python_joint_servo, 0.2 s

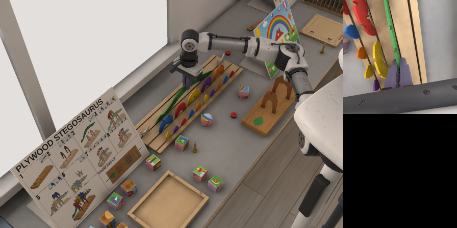R joints 38 92 -86 87 95 -92 -56, 803 71 72, -2 6 -100, 96 27 0, 4. Torso joints 532. Base. Camera -103 800 1232, 53 -38 -75, -59 -81 -1
arm.servo_j([0.657, 1.608, -1.501, 1.514, 1.659, -1.608, -0.977])
arm.gripper.move(0.004)
torso.move(0.532)
base.move(0.000, 0.000, 0.000)

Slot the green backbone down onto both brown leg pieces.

arm.servo_j([0.685, 1.667, -1.453, 1.532, 1.718, -1.657, -0.977])
arm.gripper.move(0.000)
torso.move(0.528)
